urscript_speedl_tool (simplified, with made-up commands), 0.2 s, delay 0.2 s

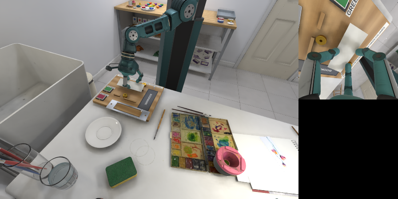R -74 472 586, 7 97 23, 34 -24 91, 48, tips 0 -35 152, 27 15 152, -27 16 152. Base. Camera 539, 4 72 69, 100 -5 0

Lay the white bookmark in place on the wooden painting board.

speedl(in_tool([-0.074, -0.064, -0.019, 0.21, 0.09, -1.33]), a=5)
rq_move(197)
set_thumb([0.000, 0.000, 0.000])
set_index([0.000, 0.000, 0.000])
set_middle([0.000, 0.000, 0.000])
set_base([0.000, 0.000, 0.00])
